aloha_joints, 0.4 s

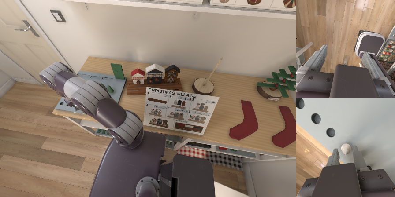R joints 22 49 27 72 -6 20 19, 517 -384 70, 17 -11 -98, -57 -82 -1, 37. L joints 48 18 25 105 0 33 -48, 300 454 208, 0 0 -100, 0 -100 0, 94. Torso joints 753. Base. Head -80 59. Camera -46 -66 833, 9 -51 -86, -98 -17 0
[0.837, 0.308, 0.436, 1.824, 0.001, 0.574, -0.838, 1.00, 0.387, 0.859, 0.476, 1.262, -0.112, 0.349, 0.324, 0.40, 0.753, 0.000, 0.000, 0.000, -1.396, 1.029]

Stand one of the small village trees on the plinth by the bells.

[0.837, 0.308, 0.436, 1.824, 0.001, 0.574, -0.838, 1.00, 0.388, 0.894, 0.482, 1.241, -0.119, 0.328, 0.331, 0.40, 0.753, 0.000, 0.000, 0.000, -1.396, 1.029]
